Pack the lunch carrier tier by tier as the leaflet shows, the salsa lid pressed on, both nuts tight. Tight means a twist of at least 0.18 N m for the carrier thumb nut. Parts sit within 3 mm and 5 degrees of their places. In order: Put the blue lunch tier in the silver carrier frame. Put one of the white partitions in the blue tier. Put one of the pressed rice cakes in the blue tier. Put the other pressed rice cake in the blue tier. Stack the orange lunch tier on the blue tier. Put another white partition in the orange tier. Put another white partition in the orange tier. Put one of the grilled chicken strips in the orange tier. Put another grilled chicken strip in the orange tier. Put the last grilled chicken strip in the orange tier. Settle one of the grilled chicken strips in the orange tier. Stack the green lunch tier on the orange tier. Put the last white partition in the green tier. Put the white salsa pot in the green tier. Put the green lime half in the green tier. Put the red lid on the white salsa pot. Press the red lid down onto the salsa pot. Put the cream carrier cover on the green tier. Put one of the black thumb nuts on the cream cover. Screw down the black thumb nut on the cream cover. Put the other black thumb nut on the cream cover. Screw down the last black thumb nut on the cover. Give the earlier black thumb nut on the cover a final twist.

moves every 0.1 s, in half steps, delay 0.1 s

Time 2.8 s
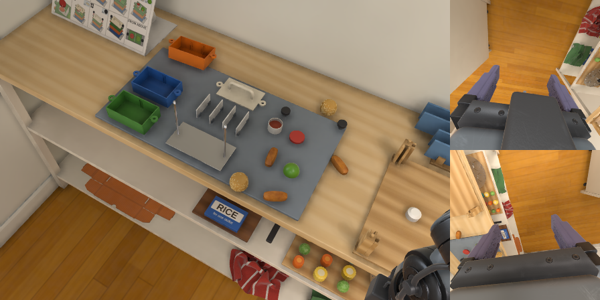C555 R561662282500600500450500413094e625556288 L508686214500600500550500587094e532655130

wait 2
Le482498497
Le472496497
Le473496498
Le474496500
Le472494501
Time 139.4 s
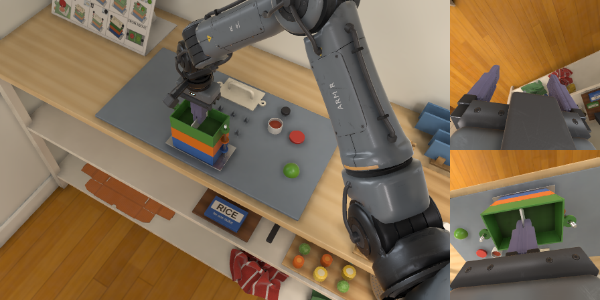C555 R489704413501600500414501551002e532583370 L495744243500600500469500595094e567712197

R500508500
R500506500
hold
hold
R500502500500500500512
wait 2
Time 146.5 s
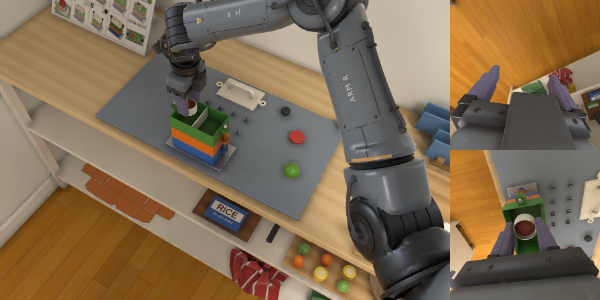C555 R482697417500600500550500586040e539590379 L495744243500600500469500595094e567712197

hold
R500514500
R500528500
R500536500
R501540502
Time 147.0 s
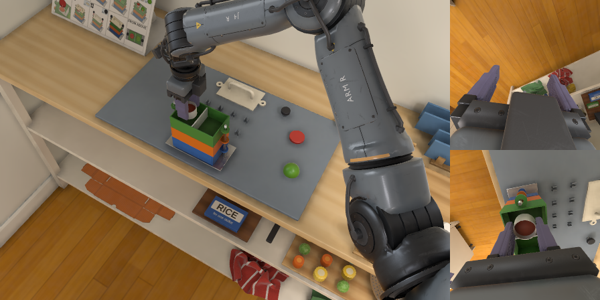C555 R482701417500600500550500586040e539592380 L495744243500600500469500595094e567712197

R501534502
R500524500500502500510
R500512500500502500506
hold
hold
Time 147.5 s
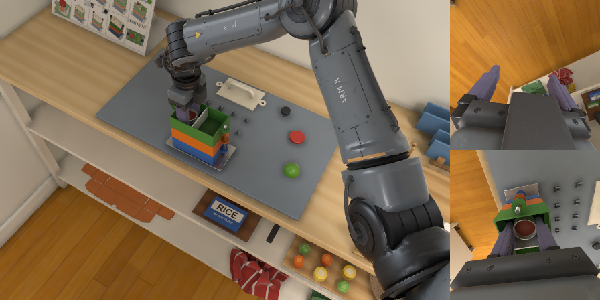C555 R482707417500600500551500586040e537596382 L495744243500600500469500595094e567712197

hold
hold
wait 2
R500480500
R500456500
R498430501
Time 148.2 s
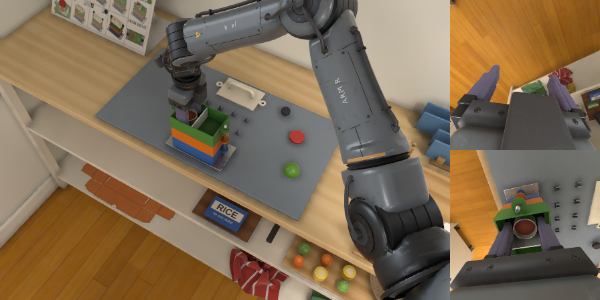C555 R482706417500600500551500586046e538595381 L495744243500600500469500595094e567712197

R500414500
R509410496500498500500
R522422490500496500514
R547460484500494500500
R569500477499492498500
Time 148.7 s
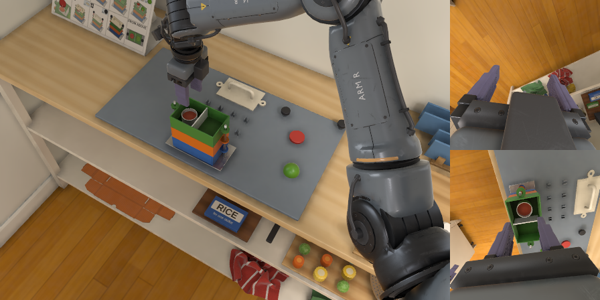C555 R484684416500600501550500587046e544583375 L495744243500600500469500595094e567712197

R584528472499492498500
R592544469500490500500
R595552467500488500500
R597554466500490500500
R599554465498490501500
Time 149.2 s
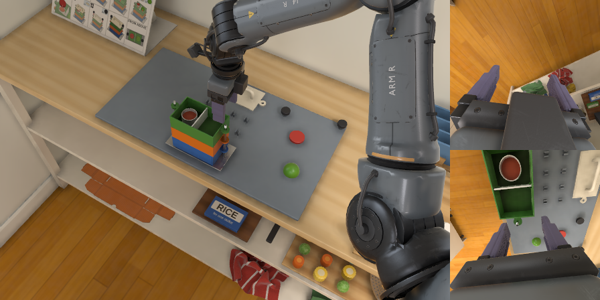C555 R507692409500600501541499591060e561578374 L495744243500600500469500595094e567712197

R599552465497488499500
R600552467499488498500
R598552468500490500500
R591550468500490500500
R583548470500490500500
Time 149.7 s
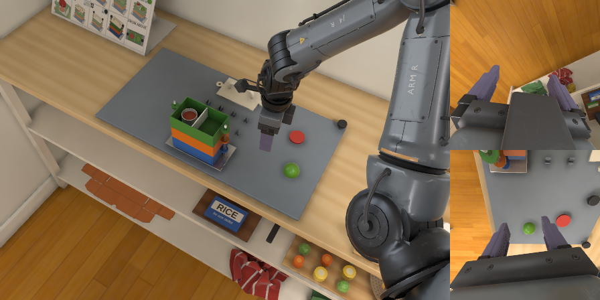C555 R535707399500600500532500595060e575577372 L495744243500600500469500595094e567712197

R564546478500492500500
R542546485
R520544494
R506536498
R500520500
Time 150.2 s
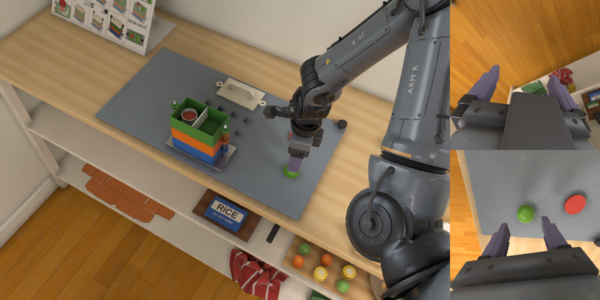C555 R550720393500600500526500597060e579582375 L495744243500600500469500595094e567712197

hold
hold
hold
R500520500500498500500e500518514
R501540502e493534526
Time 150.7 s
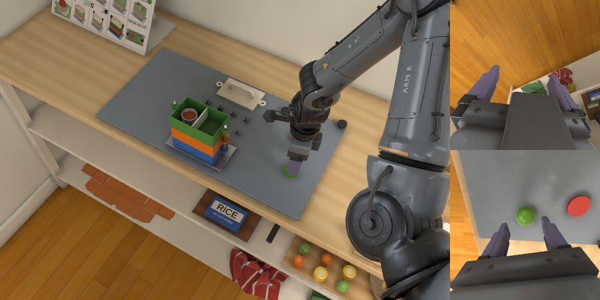C555 R550723393500600500526500597060e578584377 L495744243500600500469500595094e567712197

R501546502e487536528
R501538502e485532521
R498522501e491518513
Re498506504
R500500500
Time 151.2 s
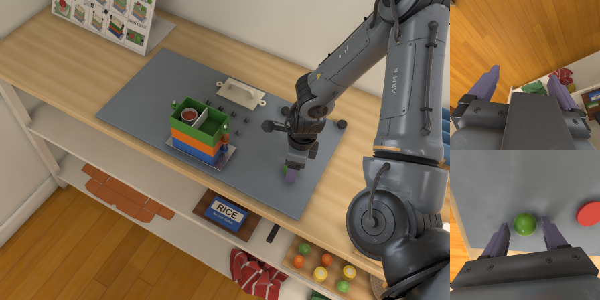C555 R550732394500600500525500597060e576592383 L495744243500600500469500595094e567711197

R500500500500500500497
hold
R500500500
hold
R500500500500500500497
hold
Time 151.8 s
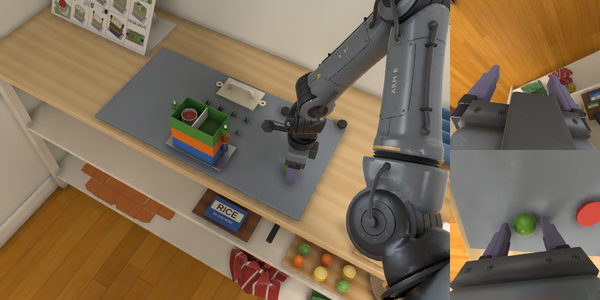C555 R550732394500600500525500597054e576592383 L495744243500600500469500595094e567711197

R500500500500500500497
hold
R500500500500500500497
hold
R500500500500500500497
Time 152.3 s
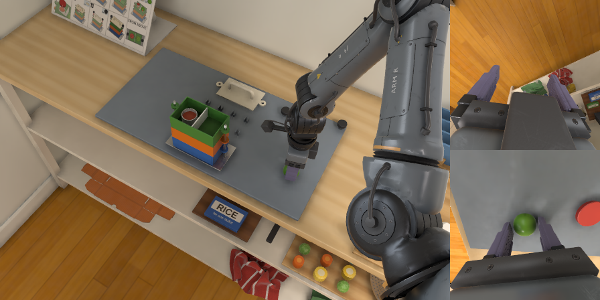C555 R550732394500600500525500597048e576592383 L495744243500600500469500595094e567711197

hold
R500500500500500500497
hold
R500500500500500500497
hold
hold
R500500500500500500497
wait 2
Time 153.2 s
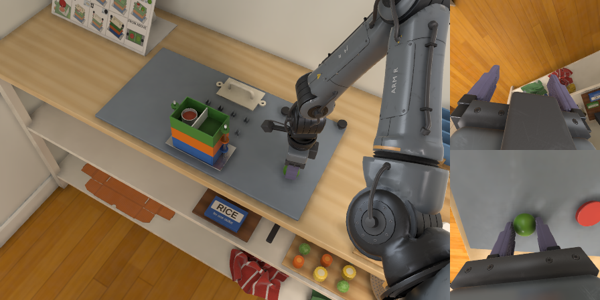C555 R550732394500600500525500597040e576592383 L495744243500600500469500595094e567711197

R500480500
R500458500
R497438502
R486426504500502500500
R465428508500506500500e509460466
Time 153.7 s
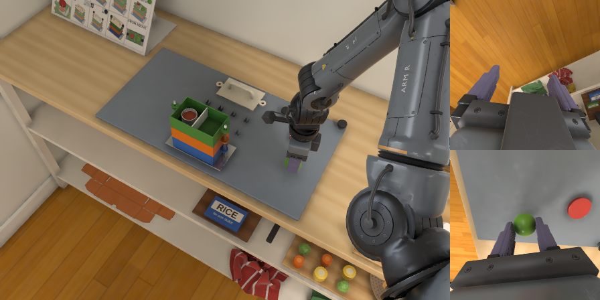C555 R550722394500600500526500597040e578585378 L495744243500600500469500595094e567711197

R445438514500508500500e495474477
R426438521500510500500e481482486
R412436526499512498500e473486491
R405434526500514500500
R406434525500514500500
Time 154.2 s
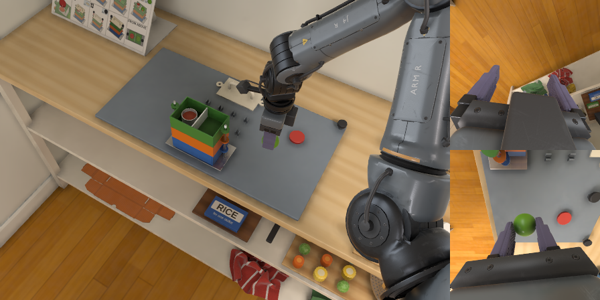C555 R531703399500600500535500594040e575577372 L495744243500600500469500595094e567712197

R407434526500512500500
R407436526500512500500
R411440524500512500500e465512515
R419450521500512500500e465518520
R431484518500510500500
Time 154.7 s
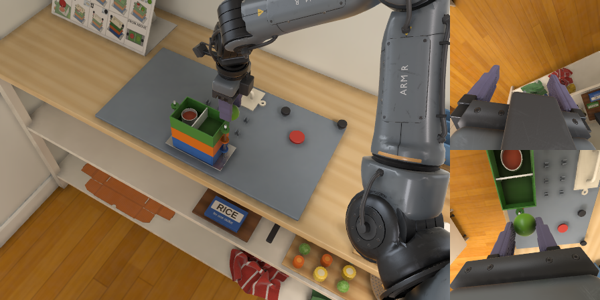C555 R505685406500600500546500589040e565577372 L495744243500600500469500595094e567712197

R446522516500506500500
R468548509500504500500
R489558505
R500552500
R500538500
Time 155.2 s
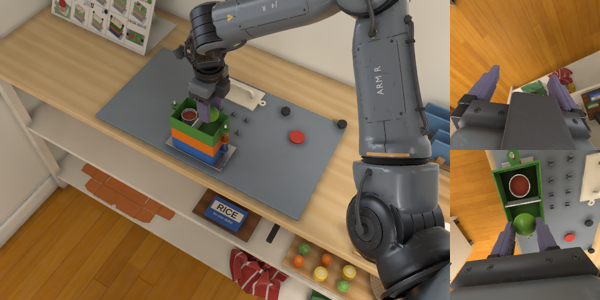C555 R495694409501600500550500586040e554584378 L495744243500600500469500595094e567711197

R500520500
hold
hold
R500522500
R500544500501500502500
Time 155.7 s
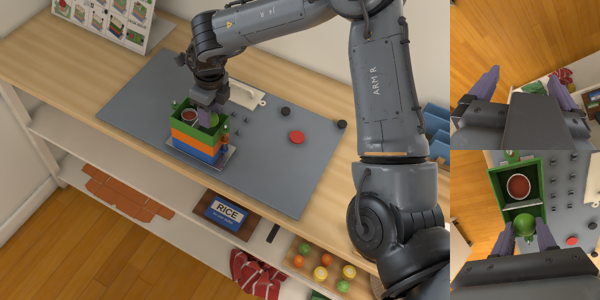C555 R495698409500600500550500586040e553587380 L495744243500600500469500595094e567711197

R500548500
R500540500500500500506
R501524502
hold
hold
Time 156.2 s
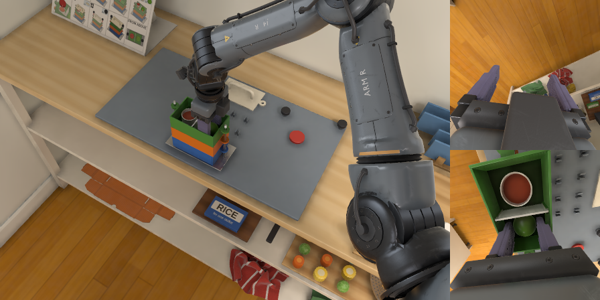C555 R495709409500600500550500586046e551592383 L495744243500600500469500595094e567711197

hold
hold
R500480500
R500460500
R500440500
R506430501
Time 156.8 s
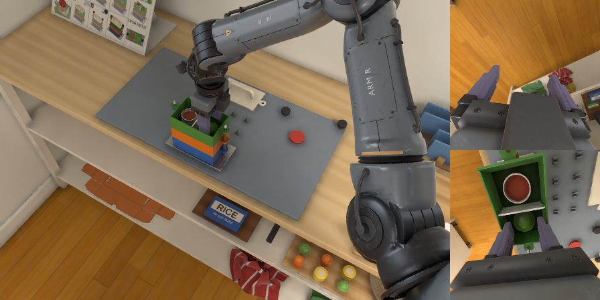C555 R495702409500600500550500586046e552590382 L495744243500600500469500595094e567711197

R525440505
R548462507498500501514
R567492512
R581516515
R593528519
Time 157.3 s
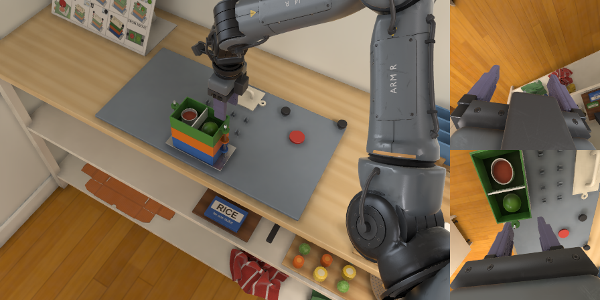C555 R507692412499600500550500586054e562581377 L495744243500600500469500595094e567711197

R603534519
R608536521
R608534521
R607534522
R604536521
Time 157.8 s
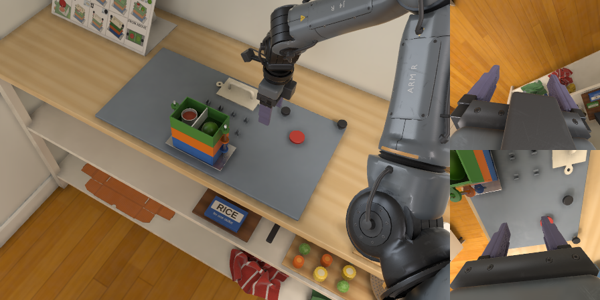C555 R537702417499600500550501586060e576581375 L495744243500600500469500595094e567711197

R590540518e535516503
R571546514e526524512
R543560508e511534521
R521568503502498499500e498542530
R508558502
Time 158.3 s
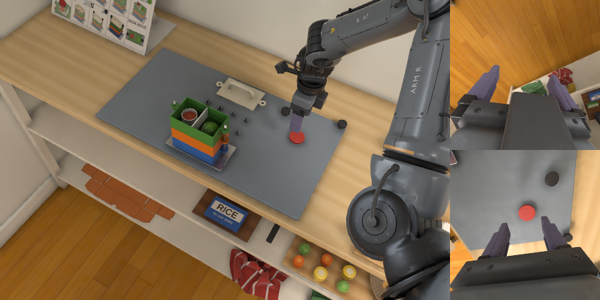C555 R556716421499600500550501587060e584587378 L495744243500600500469500595094e567712197

R503538501
R500518500
R500506500
hold
hold
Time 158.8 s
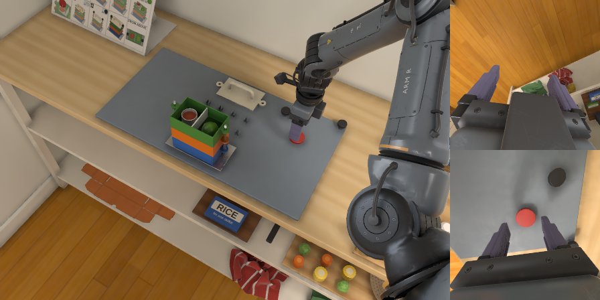C555 R557723421500600500550500587060e582592382 L495744243500600500469500595094e567712197

R500520500
R501540502
R498544501
R498538501
R501522502
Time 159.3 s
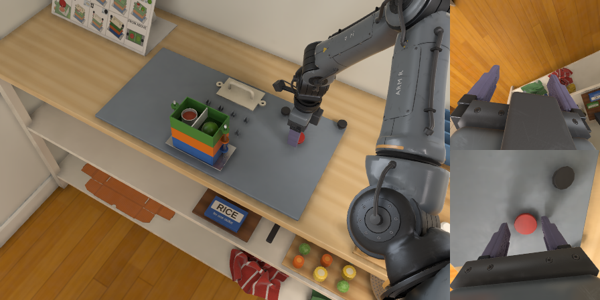C555 R556731421500600500550500587060e581597385 L495744243500600500469500595094e567712197

R500506500500502500500
hold
R500500500500500500460
R500500500500498500460
R500500500500500500460
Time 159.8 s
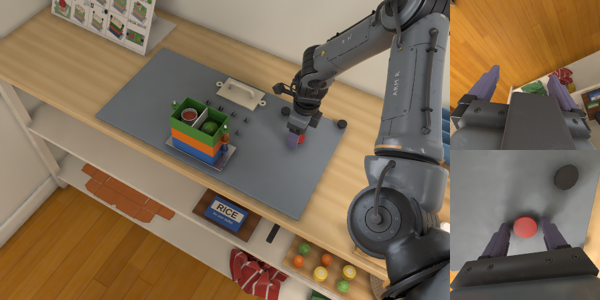C555 R557733421500600500550500587060e580599386 L495744243500600500469500595094e567712197

R500500500500500500460
R500500500500500500460
R500500500500500500490
R500500500500500500490
R500500500500500500490
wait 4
R500478500
R500452500
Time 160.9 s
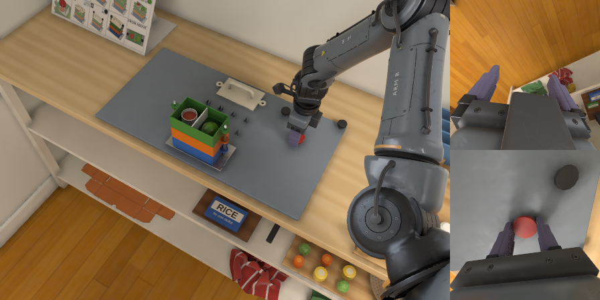C555 R557733421500600500550500587042e580599386 L495744243500600500469500595094e567712197

R501422502e519450466
R498402501e520438457
R483398499e508438457
R463408498
R434432497
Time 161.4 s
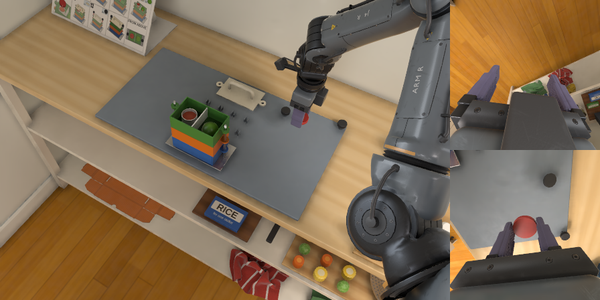C555 R554709421500600501550500587042e584585376 L495744243500600500469500595094e567712197

R409456495
R389472493
R378478495
R374480493
R374482493
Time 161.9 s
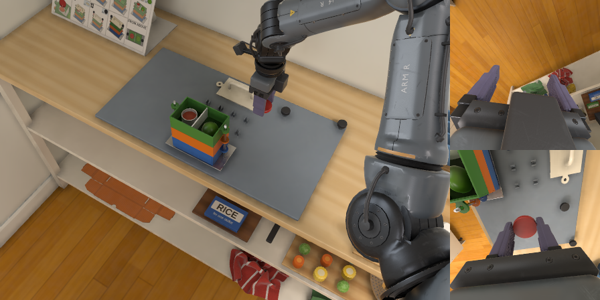C555 R526698420500600500550500587042e572581376 L495744243500600500469500595094e567712197

R375482495
R377480493
R384482494
R399486494500502500500
R421500496
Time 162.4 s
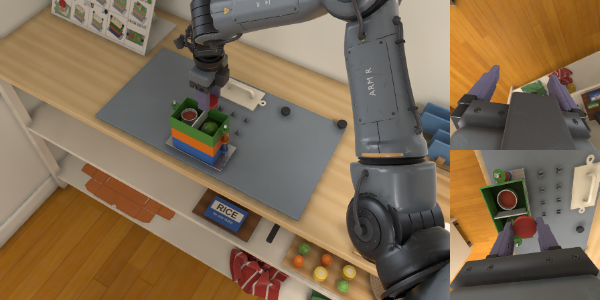C555 R492693418500600500550500586042e551586379 L495744243500600500469500595094e567712197

R446516497
R472528497
R490532499
R498522501
hold
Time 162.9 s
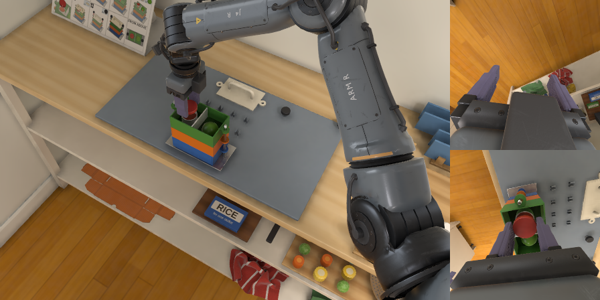C555 R482698417500600500551500586042e540593381 L495744243500600500469500595094e567712197

hold
R498506501
R498512501500498500500
R500516500
R500516500
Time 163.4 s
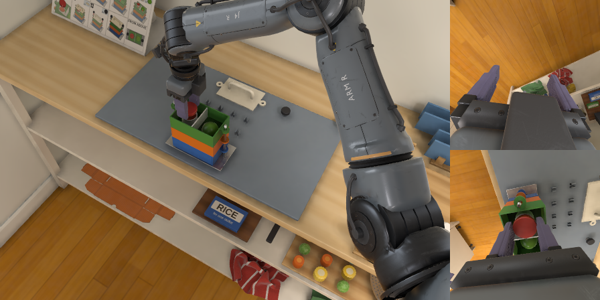C555 R481700418500600500550500586042e540594381 L495744243500600500469500595094e567712197

R500514500
R500510500
R500508500
R500508500
R500508500
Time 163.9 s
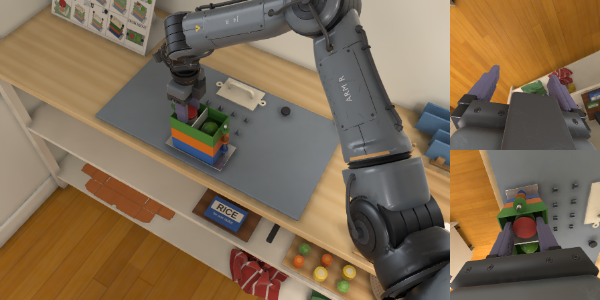C555 R481704418500600500550500587042e539596382 L495744243500600500469500595094e567712197

R500508500
R502508499
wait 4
R501506497
hold
R502508499
R502512499
R501514497
hold
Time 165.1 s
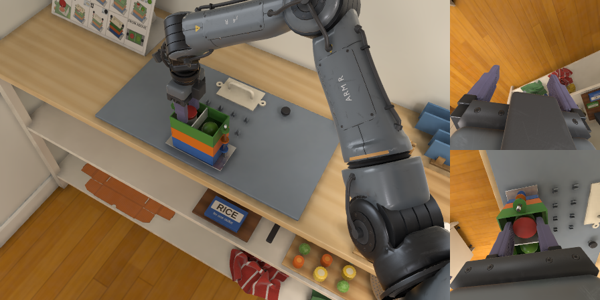C555 R481704418500600500550500586042e539596382 L495744243500600500469500595094e567712197

hold
hold
hold
R501502497
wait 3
R500500500500500500500
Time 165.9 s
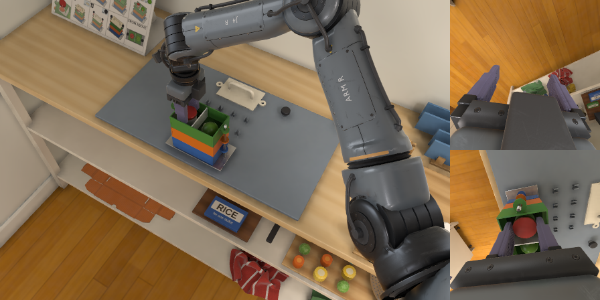C555 R481704418500600500550500587042e539596382 L495744243500600500469500595094e567712197

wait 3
R500500500500500500510
R500500500500500500506
hold
hold
R500498500
R502486499
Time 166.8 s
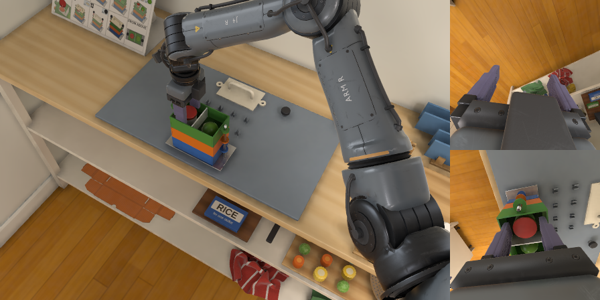C555 R481704418500600500550500587052e539596382 L495744243500600500469500595094e567712197

R502470499
R505452504
R509444511498500501487
R523466528
R536496546
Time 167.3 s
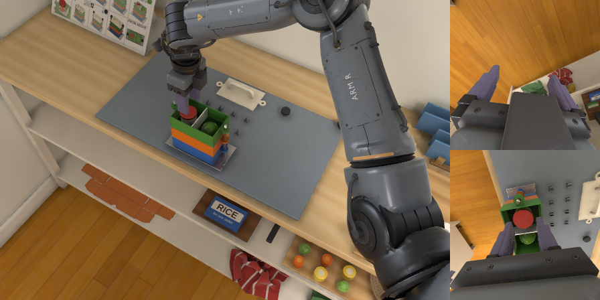C555 R482694419499600500550500587035e542591380 L495744243500600500469500595094e567712197

R548518560
R556532573
R562538581
R567538585
R570538586
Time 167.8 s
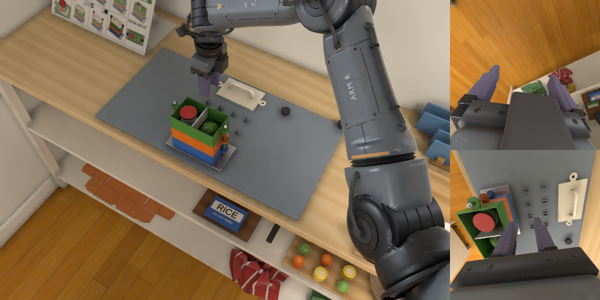C555 R496699437500600499550501586035e544595383 L495744243500600500469500595094e567712197

R567540585
R562536579
R553534568
R540538551
R525542531
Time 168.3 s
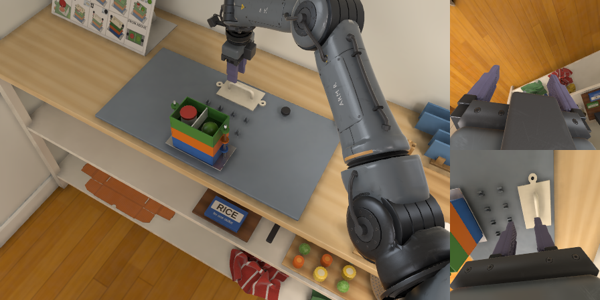C555 R514709459500600499550501587035e545610389 L495744243500600500469500595094e567712197

R511540514
R503534505
R501520502
hold
hold
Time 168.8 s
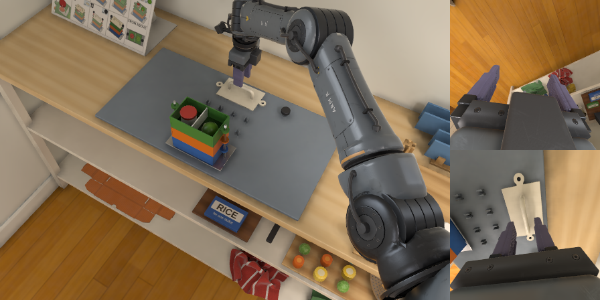C555 R518719463500600499550501587035e544619391 L495744243500600500469500595094e567712197

R500494500
R500478500
R497458499500500500464
R491448489
R480446477
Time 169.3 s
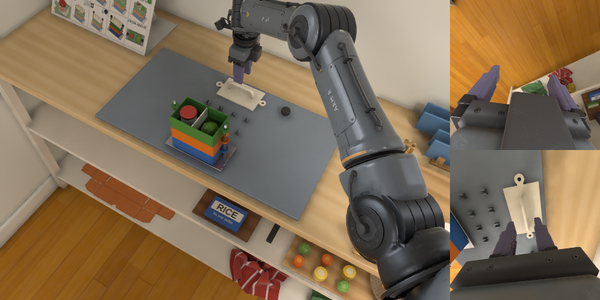C555 R517714463500600500550501587035e544615391 L495744243500600500469500595094e567712197

R465458456
R450472437
R436476420
R427472409
R422470405e494462480
